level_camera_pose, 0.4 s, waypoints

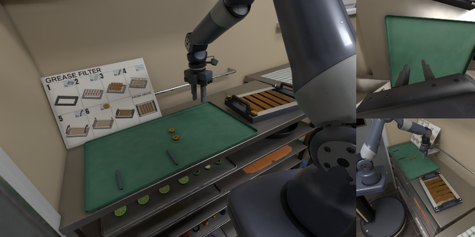R 58 311 658, 0 100 0, 73 0 -68, 33. Base. Camera 417, -5 52 85, 99 10 0
R515578415500600500573500432033 B500500500

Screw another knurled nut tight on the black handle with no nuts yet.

R500578405500600500600500494033
